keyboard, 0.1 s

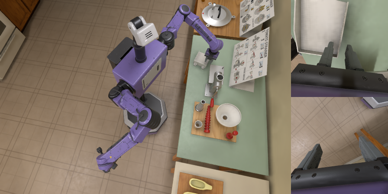R -263 1210 50, 0 100 0, 61 0 79, 94. L 455 1317 846, 0 100 0, 88 0 -47, 32. Base. Camera 1378, -5 93 38, 100 5 0

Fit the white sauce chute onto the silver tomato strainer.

L> f3
